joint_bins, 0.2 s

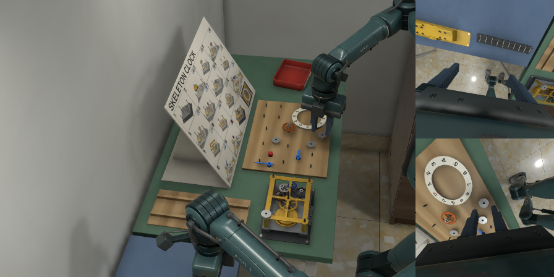R joints 91 75 -103 125 -96 81 -23, 350 -306 52, -1 0 -100, -96 28 1, 30. L joints 97 51 -89 85 94 -97 34, 515 307 173, 0 0 -100, 0 -100 0, 110. Torso joints 339. Base. Camera 323 913 1139, 21 -70 -68, -97 -22 -7

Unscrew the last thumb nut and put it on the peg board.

130 103 137 126 135 135 208 70 128 128 128 128 128 128 128 255 128 128 128 128
